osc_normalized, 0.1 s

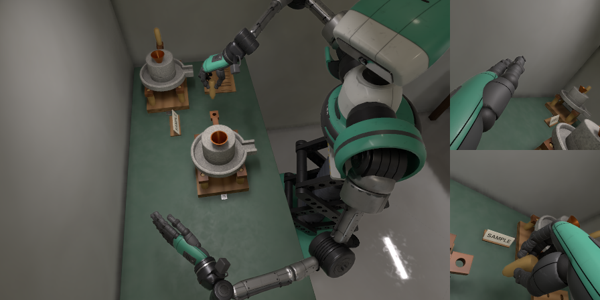R 513 -127 281, 5 -4 -100, 100 -2 5, 16, tips 15 34 123, 21 63 125, 3 67 125, -12 61 122, -28 63 110. L 491 355 231, 8 -97 -23, -98 -4 -19, 30, tips 55 -104 74, 27 -144 96, 4 -153 102, -18 -145 98, -40 -123 85. Base. Camera 354 615 976, 8 -55 -83, -99 -15 0

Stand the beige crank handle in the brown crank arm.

[-0.029, 0.105, 0.027, -0.010, 0.009, 0.023, 0.98, 0.000, 0.000, 0.000, 0.000, 0.000, 0.000, 0.000, 0.000, 0.000, 0.000, 0.000, 0.000, 0.000, 0.000, 0.000, 0.000, 0.000, 0.000, 0.000, 0.000, 0.000, 0.38, 0.000, 0.000, 0.000, 0.000, 0.000, 0.000, 0.000, 0.000, 0.000, 0.000, 0.000, 0.000, 0.000, 0.000, 0.000, 0.000, 0.000, 0.000]
